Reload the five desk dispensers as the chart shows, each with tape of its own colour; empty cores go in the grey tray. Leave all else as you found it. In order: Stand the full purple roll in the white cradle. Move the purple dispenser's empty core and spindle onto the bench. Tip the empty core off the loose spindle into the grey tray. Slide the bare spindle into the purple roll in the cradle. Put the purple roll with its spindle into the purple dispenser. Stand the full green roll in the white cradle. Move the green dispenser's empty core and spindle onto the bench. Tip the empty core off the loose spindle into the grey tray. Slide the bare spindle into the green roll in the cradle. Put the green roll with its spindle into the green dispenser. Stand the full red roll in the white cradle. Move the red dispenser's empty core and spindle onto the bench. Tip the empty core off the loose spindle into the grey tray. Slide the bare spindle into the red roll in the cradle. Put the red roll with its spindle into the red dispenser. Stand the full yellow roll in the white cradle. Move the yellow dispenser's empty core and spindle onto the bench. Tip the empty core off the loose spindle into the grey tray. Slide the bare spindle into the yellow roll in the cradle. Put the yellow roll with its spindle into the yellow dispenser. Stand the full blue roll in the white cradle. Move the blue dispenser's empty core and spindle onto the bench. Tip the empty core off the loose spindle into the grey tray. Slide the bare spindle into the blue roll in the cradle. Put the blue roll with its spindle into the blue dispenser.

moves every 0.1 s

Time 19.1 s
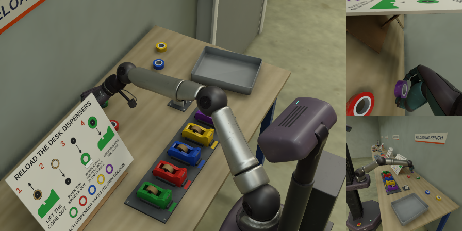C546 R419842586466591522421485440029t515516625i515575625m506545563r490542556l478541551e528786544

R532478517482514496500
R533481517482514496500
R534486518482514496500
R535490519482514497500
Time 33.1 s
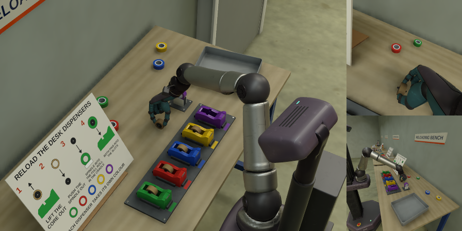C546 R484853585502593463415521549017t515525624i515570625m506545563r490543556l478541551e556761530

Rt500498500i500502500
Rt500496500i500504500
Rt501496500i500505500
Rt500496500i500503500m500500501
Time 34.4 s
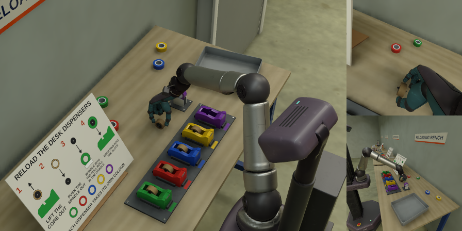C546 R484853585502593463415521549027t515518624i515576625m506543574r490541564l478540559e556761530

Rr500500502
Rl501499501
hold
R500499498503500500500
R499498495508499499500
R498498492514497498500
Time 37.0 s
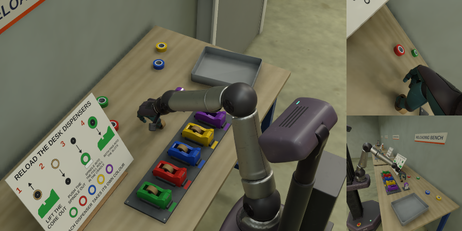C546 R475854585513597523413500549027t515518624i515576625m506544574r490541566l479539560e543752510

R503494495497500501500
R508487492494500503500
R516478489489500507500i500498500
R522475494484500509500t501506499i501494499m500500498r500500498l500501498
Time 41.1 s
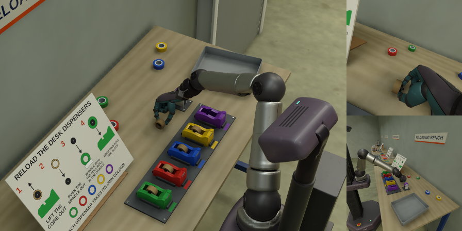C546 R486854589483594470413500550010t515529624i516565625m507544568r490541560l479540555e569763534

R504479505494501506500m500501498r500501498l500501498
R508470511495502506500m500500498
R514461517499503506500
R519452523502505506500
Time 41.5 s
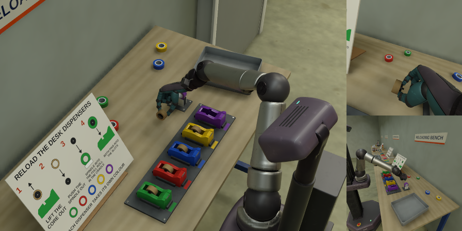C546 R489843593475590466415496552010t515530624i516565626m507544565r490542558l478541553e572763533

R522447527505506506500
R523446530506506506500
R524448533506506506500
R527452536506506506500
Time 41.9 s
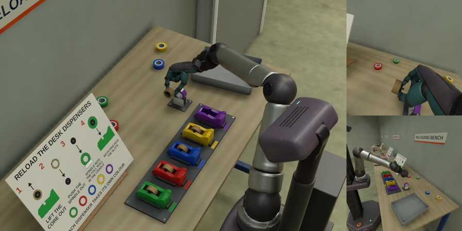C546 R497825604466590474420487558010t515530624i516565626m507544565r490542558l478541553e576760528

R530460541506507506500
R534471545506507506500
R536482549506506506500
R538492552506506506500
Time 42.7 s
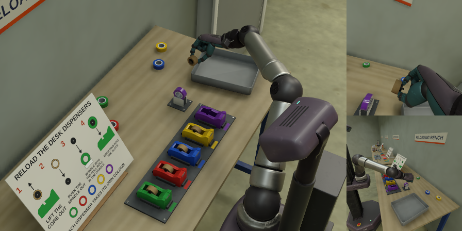C546 R521818640451587494433467566010t515530624i516565626m507544565r490542558l478541553e584772540

R532535543507507506500
R529541540507506506500
R527545536507506504500
R525546534509506502500
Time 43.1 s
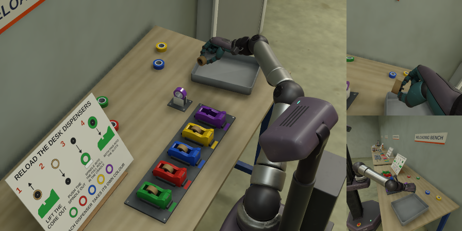C546 R531833655445584504440457568010t515530624i516565626m507544565r490542558l478541553e590786549

R518541525511505497500
R509532513514503491500
R502523502515501486500
R498518497515500483500
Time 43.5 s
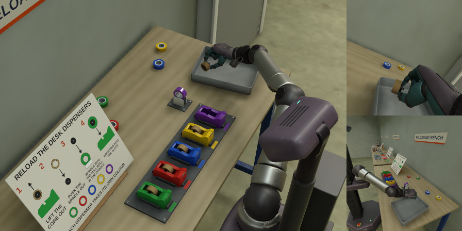C546 R535844660455587520437454562010t515530624i516565626m507544565r490542558l478541553e593792552

R497515496515500482500
R496512496515500482500
R496507495515500482500
R496502495515500483500
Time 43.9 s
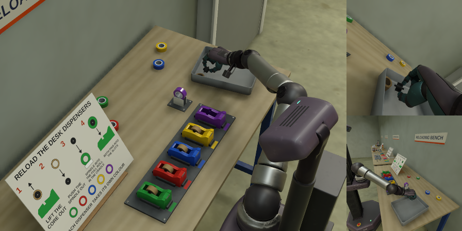C546 R534849660474590535427458554010t515530624i516565626m507544565r490542558l478541553e593787549

R497499496514500485500
R499497498511500487500
R502495500508500490500
R505492503505500494500
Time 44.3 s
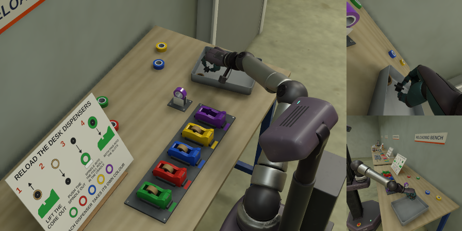C546 R535848660488588547421463549010t515530624i516565626m507544565r490542558l478541553e592783546

R507490504503500496500
R508490505502500498500
R506492504
R504495502
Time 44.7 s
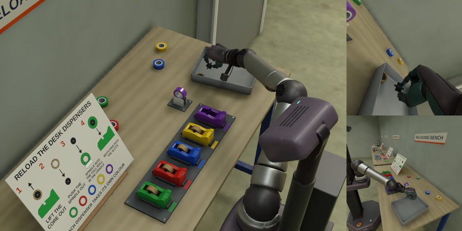C546 R537845662490587549420464548010t515530624i516565626m507544565r490542558l478541553e591782546

hold
hold
R498484496499500499500
R494471492496500499500
R484461480490499498500t501506499i500492498m500500499r500501499
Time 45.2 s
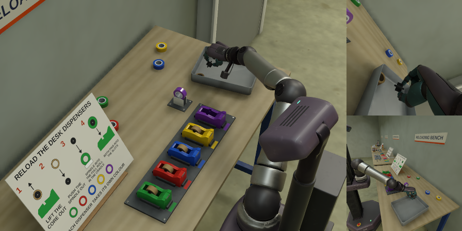C546 R536841661490587547420465549010t515530624i516565626m507544565r490542558l478541553e589779545

R475465469484497498500
R467473460479497497500
R464484456477497497500
R463498456477497496500
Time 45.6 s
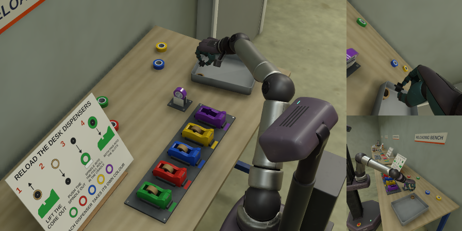C546 R526832649492596527418478552010t516529625i515564626m507544564r490543557l478541553e576769539

R465510458477497497500
R469521462479497497500
R473526467481497497500
R479524472487497498500
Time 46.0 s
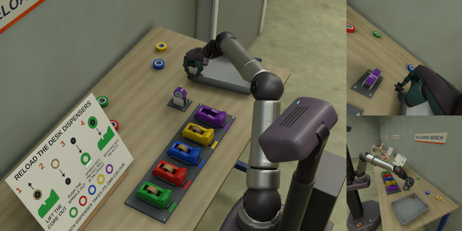C546 R516836636494600504416493553010t516529625i515564626m507544564r490543557l478541553e568769540

R484518476492498499500
R489512480496499500500
R491507483
R494503489
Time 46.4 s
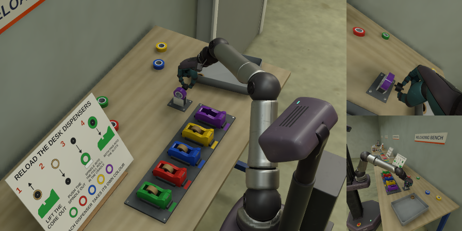C546 R510843627495600494414499552010t516529625i515564626m507544564r490543557l478541553e566768539

R497501494
hold
hold
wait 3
R500499498500499500500
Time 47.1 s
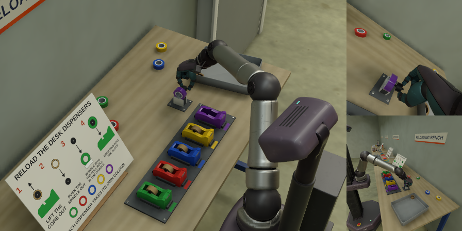C546 R509844626495600493414499552010t516529625i515564626m507544564r490543557l478541553e566767539

R498499496500498499500
R496499495500496499500
R496499494
R497499495
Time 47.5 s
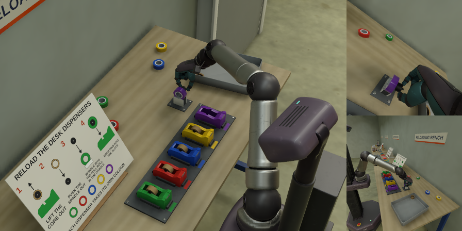C546 R508844625497600493413500549010t516529625i515564626m507544564r490543557l478541553e566767539

R498499495
R499498496t500508498i501493498
R499497497
R500495498
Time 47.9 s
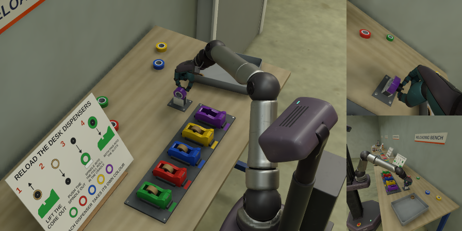C546 R507844624497600493413500548010t515529625i515564625m507544564r490543557l478541553e566767538

R500496497498500501500
R500498497496500502500
R500501497492500504500
R500503498489500506500
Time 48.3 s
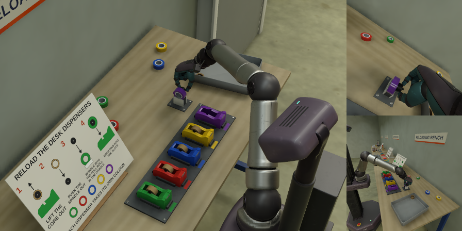C546 R507843623494599487413501548010t515529625i515564625m507544564r490543557l478541553e566768539

R500504498486500508500
R500504498486500508500
R499504497488500507500
R499503497492500505500
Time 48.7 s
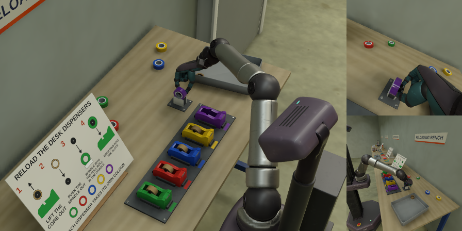C546 R506845622485595472412500548010t515529625i515564625m507544564r490543557l478541553e568774545

R499501497495500503500
hold
hold
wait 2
Rt500504499i501496499
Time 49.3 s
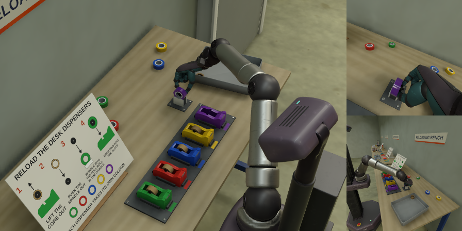C546 R506845621483594469412500548010t515529625i515564625m507544564r490543557l478541553e568776546

Rt500501500i500499500
Rt500498500i500502500
Rt500496500i500504500
hold
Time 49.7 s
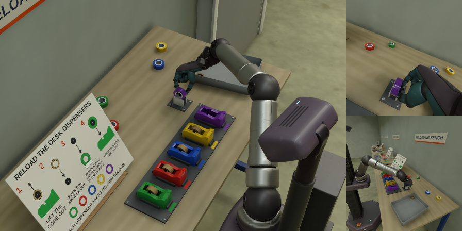C546 R506845622483594469412500548012t515528625i515566626m507544564r490543557l478541553e568776546

Ri500502500m500500501
Rm500500502r500499501l500499501
hold
R501500500l500500501
R503500502
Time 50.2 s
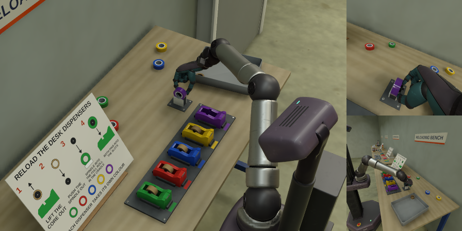C546 R506845622483594469412500548016t515525625i515568626m507544566r490542558l478541553e568776546

R504500504498501501500t500506500i500494500m500499508r500499508l501498506
R505499506494504504500l501498506
R505499505492506505500t500506500i500494500
R504499503494505504500t500502499i500497499r500500502
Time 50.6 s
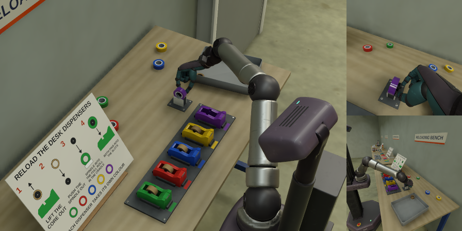C546 R507845623480592466414500551008t515530625i515563626m507543573r490540565l479539559e569779548

Rt500506498i501493498m500500499r500500499l500500499
Rt500502499i500497499m499500500r500499500l501500500
R499499497t501505499i501495499m500500499r500500498l500500499
R499499496t501504499i501496499m500500497r500500497l501500497
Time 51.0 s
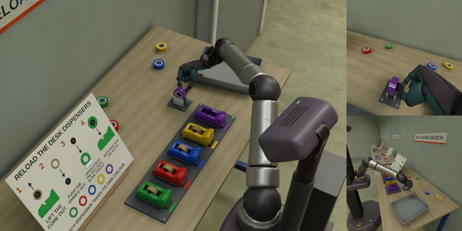C546 R507845624477590463415500553001t515534623i516558624m506543573r490540565l479539559e570779549

R498499494
R497498494m500500497r500500497
R497499493t500501500m500500497r500500497l500500498
Rm500500497l500500498
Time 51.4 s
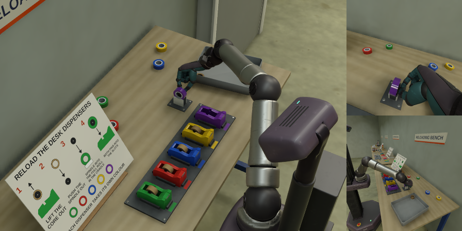C546 R506845622477590463415500553000t516538622i517554623m507543569r490540562l479539556e570778548

R499499496t499496502i499505502m500500505r500500504l500500504
Rt500501500i499500500m500500504r500500504l500500503
Rt499496502i499505502m500500505r500500504l500500504
Rr500500502
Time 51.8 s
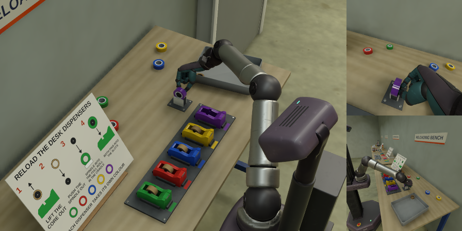C546 R506845621477590463415500553000t515537623i516556624m507543573r490540565l479539558e570777547

hold
Rt500498500
hold
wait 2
R501499500t500496500i499504500
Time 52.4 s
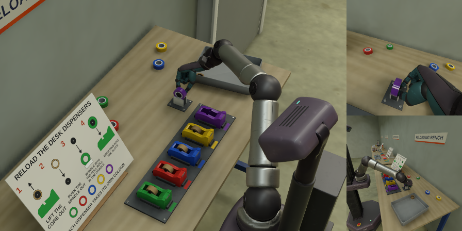C546 R506845621477590463415500553004t515533624i516560626m507543574r490540566l479539559e570777547

R502499501501500500500t500484500i499516500
R502498501504499498500t500479500i499522500
R501497499507499496500
R499496498510499494500
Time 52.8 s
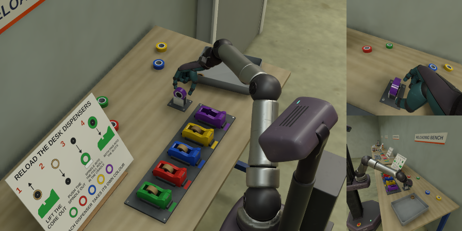C546 R507845622479592466415500553032t515515624i515580626m507543574r490540566l479539559e569776547

R498496497512499493500
R498496497513499493500
R499496497513499492500
R500496497513499492500
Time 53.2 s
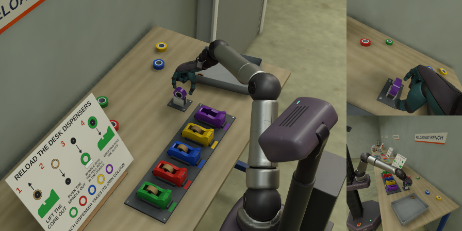C546 R506844622489598481414500552036t515511624i515582626m507543574r490540566l479539559e568770542

R499496497512499493500
R499496497512499493500
R498496496512499493500
R499497496510499494500
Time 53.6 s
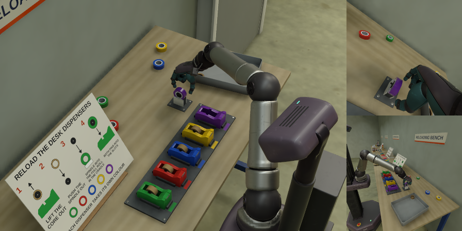C546 R506843622497600495414500551036t515511624i515582626m507543574r490540566l479539559e565765536

R499498496507499496500
R497498493
R495499489502500499500
R493499487
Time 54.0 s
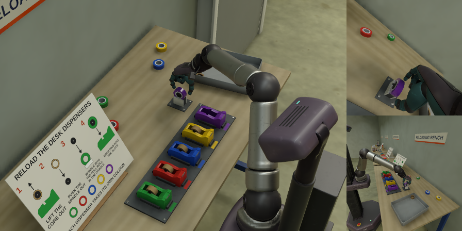C546 R505843620500600500413500550036t515511624i515582626m507543574r490540566l479539559e564762533

R493499487
hold
R498499495
hold
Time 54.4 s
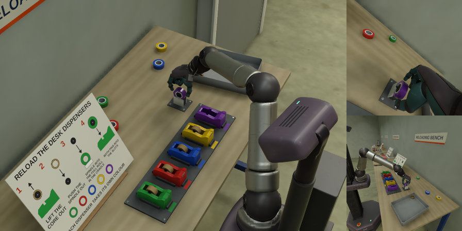C546 R503843617500600500414500550036t515511624i515582626m507543574r490540566l479539559e564761531

Rt500506500i500496500
R501499499
Ri500495500
Rt500504500i500495500
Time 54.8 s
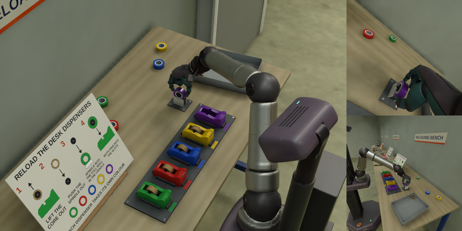C546 R503843617500600500414500550030t515516624i515578626m507543574r490540566l479539559e564761531

Rt500499500i500494500
Rt500499500i500498500
Rt501504499i501495499
Rt501510499i501492499m500500497r500500498l500501498
Rt501512499i502488498r500500497l501500497
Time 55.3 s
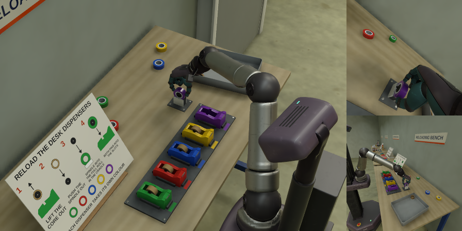C546 R503843617500600500414500550028t515517624i515575626m507543573r490540566l479539559e564761531

Ri501488498m500500497
Rt500512498i501486497m500500497r500500497l501500497
Rm500500497r500500497
Rm500500497l500500498
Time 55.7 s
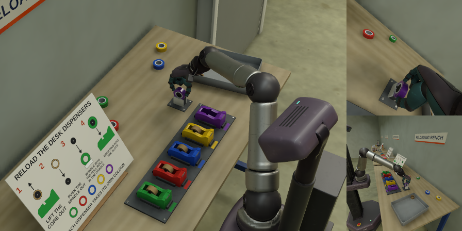C546 R503843617500600500414500550027t515517624i515574625m507543569r491540562l479539555e564761531

Rt501512498i502488498m500500497r500500497l500500498
R501498499
R501492499m500500497r500501497l500501498
R501484498
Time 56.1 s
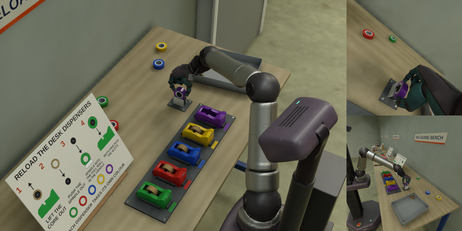C546 R504842617500600500414500550027t515517624i515574625m507543565r491540558l479540553e564761531

R504471496
R509462491m500501498r499501499l500501499
R522458481
R534462470
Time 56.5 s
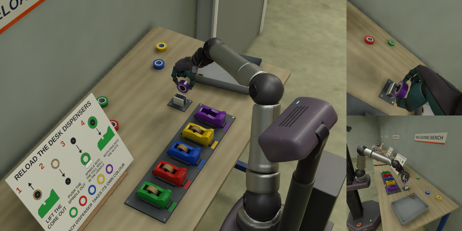C546 R508830614500600501414500550027t515517624i515574625m507544563r490541557l479541552e565756525

R544475461m500501499r500501499l500501499
R548489457
R547504459
R541515463499499500500
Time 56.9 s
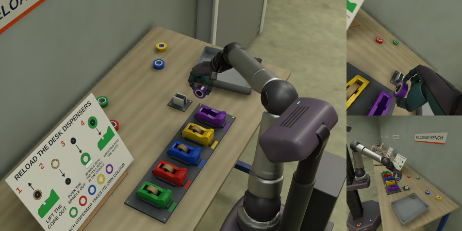C546 R524826599500600501414500550028t515517624i515574625m507545562r490542556l478542551e571749509

R531521473
R519524483
R509522492
R503519496
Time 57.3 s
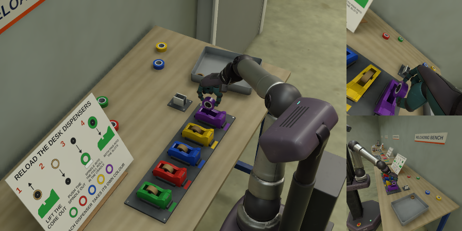C546 R530834594500600500413500550028t515517624i515574625m507545562r490542556l478542551e573747504

R501511499
R501505499
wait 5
R500500500
Rt502513498r500501499
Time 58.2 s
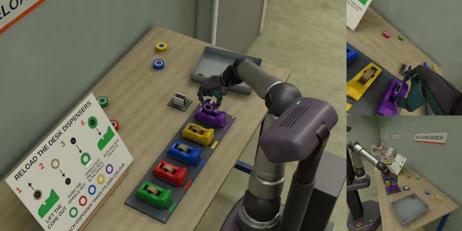C546 R530836594500600500413500550028t515517624i515574625m507545562r490542556l478542551e573747505

hold
hold
R500502500500501500500
R500505500500502500500
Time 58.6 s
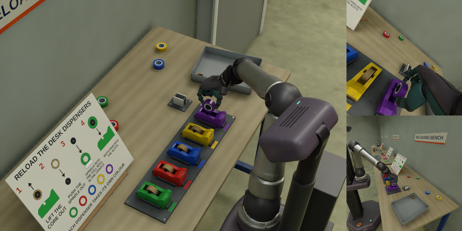C546 R530837594500600500413500550028t516517624i515574625m507545562r490543556l478542551e573748505

R500510500e505502504
R500512499
R501513499
R500512499
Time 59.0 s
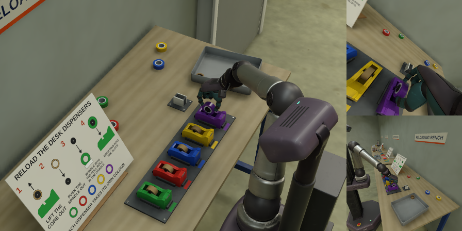C546 R530840594500600500414500551028t516517624i515574625m507545562r490543556l478542551e574748507

R500508499
hold
hold
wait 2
R501501499
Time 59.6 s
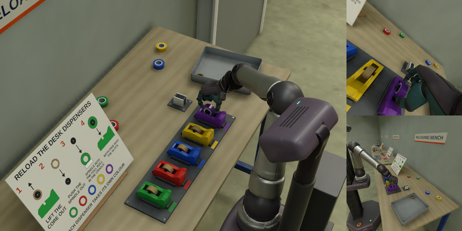C546 R530843594500600500414500551028t516517624i515574625m507545562r490543556l478542551e575749508

R501503499
R501505499
R500505499
R500504499
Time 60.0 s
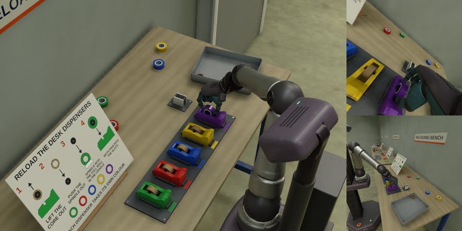C546 R530844594500600500414500551028t516517624i515574625m507545562r490543556l478542551e575749509

R500502499501500500500
hold
hold
hold
Rt500506499i500494499
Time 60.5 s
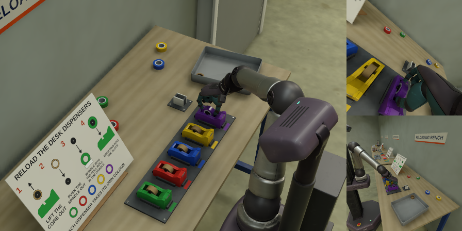C546 R530845594500600501414500551028t516517624i515574625m507545562r490543556l478542551e575749509

Rt500499500i500499500
Rt500498500i500502500
Rt500497500i500504500
hold
Ri500503500m500499502r500499502l500499501
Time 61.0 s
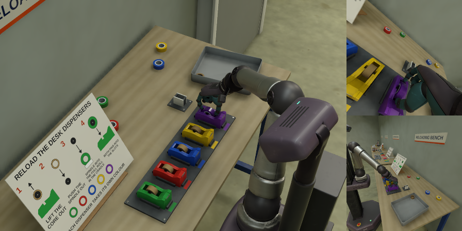C546 R530845594500600501414500551033t515514624i515578625m507545562r490543556l478542551e575749509

Rm500499506
Rm500500507r500499505l501498505
Rt500501500m500500506r500499504l500499504
Rm500500506r500499507l501499506
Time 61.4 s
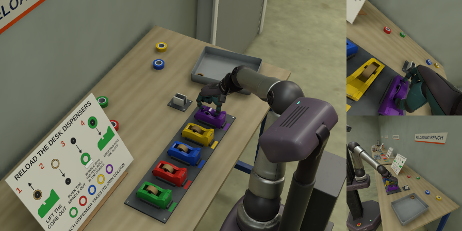C546 R530845594500600501414500551033t515514624i515579625m507544570r490541561l478540555e575749509

hold
Rm499499503r500499504l501499504
Rl500500502
Rm500500501l500500501
R500491500
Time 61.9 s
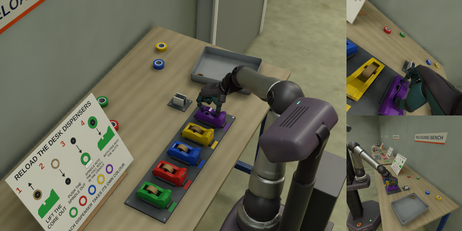C546 R530845594500600501414500551032t516514624i515579625m506543574r491540565l479539559e575749509

R499477500
R488469502t500493500i500507500
R468473505502499499500
R449483510503499498500
